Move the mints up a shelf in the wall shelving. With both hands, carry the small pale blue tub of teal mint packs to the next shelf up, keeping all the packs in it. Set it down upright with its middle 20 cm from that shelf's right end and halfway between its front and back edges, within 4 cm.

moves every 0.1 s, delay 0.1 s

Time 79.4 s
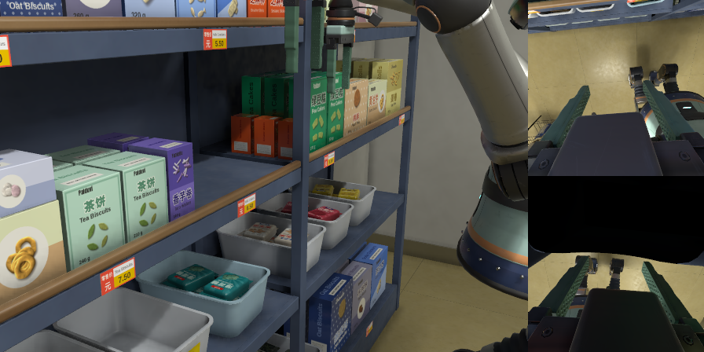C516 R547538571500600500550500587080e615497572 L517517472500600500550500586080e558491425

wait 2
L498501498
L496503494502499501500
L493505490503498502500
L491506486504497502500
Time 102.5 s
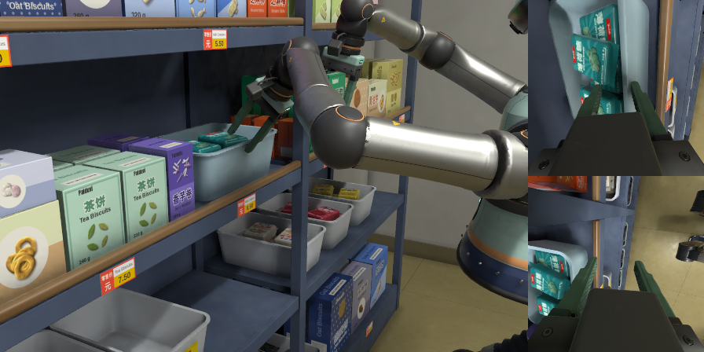C516 R537549546477596513583526451055e604515578 L488559530450576541566564461043e527538438

L474500514
R500500500 L482500510
L489500506
L495500502
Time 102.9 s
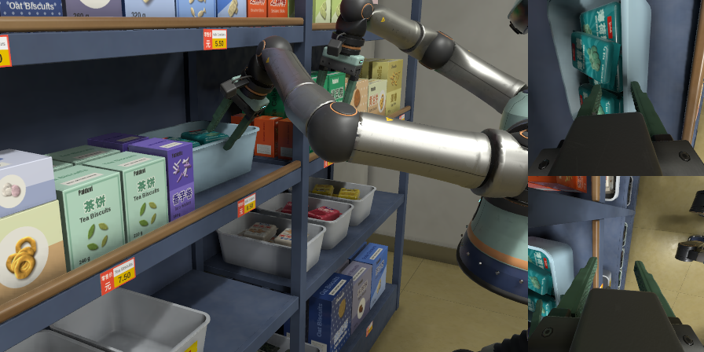C516 R537549546478597513583526451055e604515578 L477559536451577541566564461043e527538447

hold
hold
L506495497500500500512
L513489492
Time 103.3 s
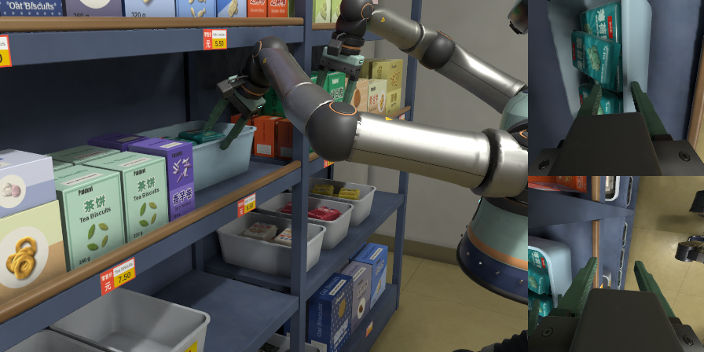C516 R537549546478597513583526451055e604515578 L476559536451577541566564461043e527538448

L522486485
L528488479
L532491474
L533495471e504498468
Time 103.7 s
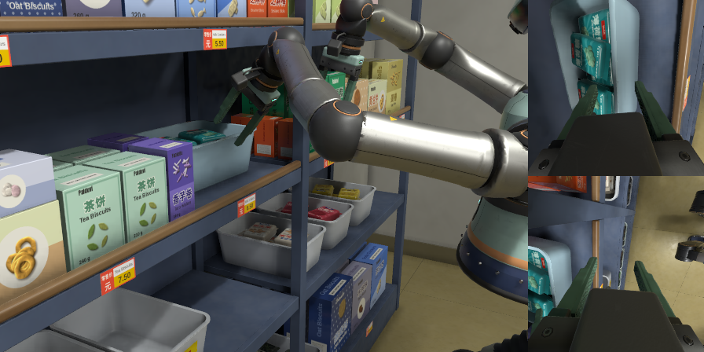C516 R536549546478597513583526451055e604515578 L484554530450576542566564461055e527536441

L531497471e505499469
L529498474e506498472
L523498480e505499480
L516499486
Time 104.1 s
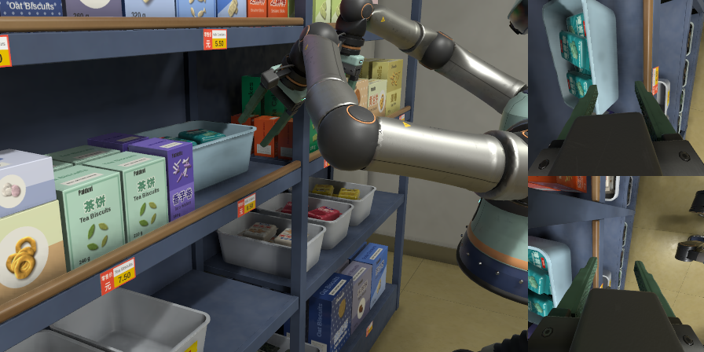C516 R536549546478597513583526451055e604515578 L497552518450576542566565461055e529536427

L508499493
hold
hold
L500500500
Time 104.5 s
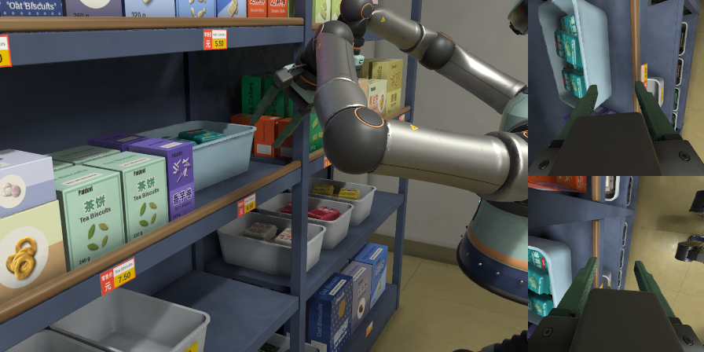C516 R537549546478597513583526451055e604516578 L502552514450576541566564461055e530536424

hold
hold
hold
hold
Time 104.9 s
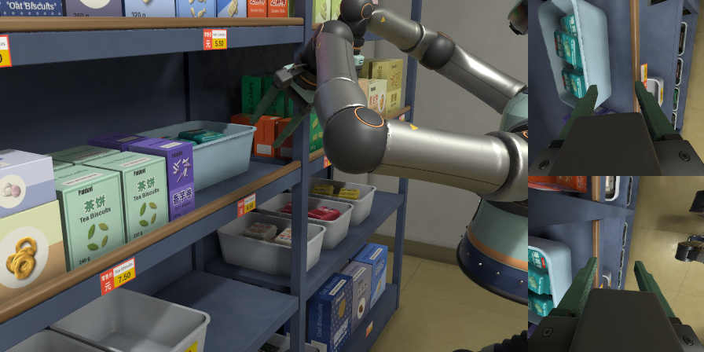C516 R537549546478597513583526451055e604516578 L502552514451576541566564461055e530536424

hold
hold
hold
hold
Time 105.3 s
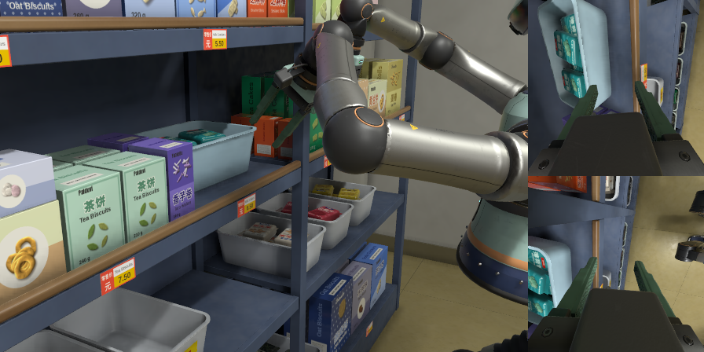C516 R537549546478597513583526451055e604516578 L502552514451576541566564461055e530536424

done
